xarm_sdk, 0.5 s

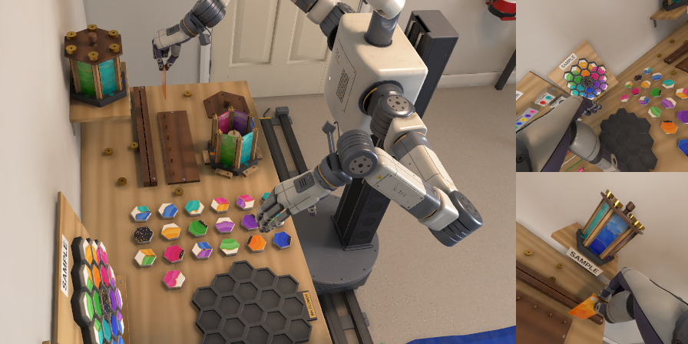R 630 -153 219, 14 -4 -99, 99 -3 14, 0, tips 15 39 124, 17 53 126, 6 44 64, -10 41 57, -22 41 52. L 430 499 308, 0 0 -100, -100 0 0, 96, tips 15 12 123, 21 -106 124, 4 -106 125, -13 -107 122, -28 -104 102. Base. Camera 732 1134 1197, -22 -64 -74, -97 21 11
right.set_servo_cartesian([630.5, -152.7, 219.3, 172.1, 1.8, 87.8])
right.set_gripper_position(0)
right.move_thumb(15.2, 39.4, 124.5)
right.move_index(17.4, 52.6, 126.0)
right.move_middle(6.5, 43.8, 64.1)
right.move_ring(-9.9, 41.2, 57.2)
right.move_little(-21.7, 41.1, 51.9)
left.set_servo_cartesian([429.6, 498.6, 307.5, 179.9, 0.0, -90.0])
left.set_gripper_position(850)
left.move_thumb(15.1, 12.0, 123.1)
left.move_index(21.1, -105.7, 124.2)
left.move_middle(4.0, -106.2, 125.3)
left.move_ring(-12.5, -106.9, 121.5)
left.move_little(-28.1, -104.4, 102.2)
base.move(0.0, 0.0, 0.0)

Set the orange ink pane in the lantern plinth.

right.set_servo_cartesian([561.9, -47.0, 265.4, 172.4, 4.0, 87.2])
right.move_thumb(17.2, 48.5, 121.5)
right.move_index(18.5, 43.3, 122.9)
right.move_middle(6.5, 44.8, 63.1)
right.move_ring(-9.8, 42.8, 55.5)
right.move_little(-21.7, 42.1, 50.9)
left.set_servo_cartesian([429.2, 498.9, 307.8, 180.0, 0.0, -90.0])
base.move(0.0, -0.2, 0.0)
